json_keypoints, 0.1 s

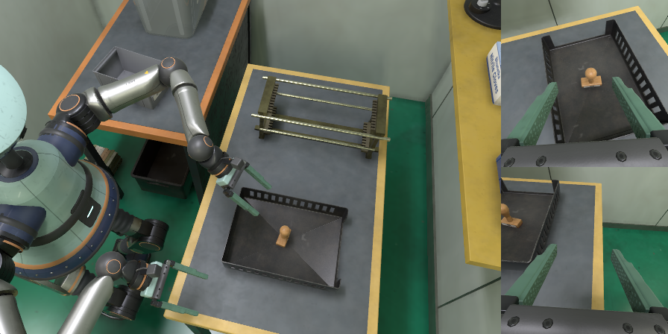R 509 -147 914, 83 5 -55, 2 -100 -6, 80. L 609 137 947, 74 -14 -66, -19 -98 0, 80. Camera 693 -329 1886, -12 51 -85, 97 23 0
{"right": {"points": [409.1, -152.3, 980.0, 508.1, -97.1, 916.4, 509.9, -196.6, 910.9]}, "left": {"points": [520.1, 154.1, 1026.3, 599.2, 88.0, 947.2, 618.6, 185.8, 947.7]}}

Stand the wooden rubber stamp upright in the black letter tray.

{"done": true}
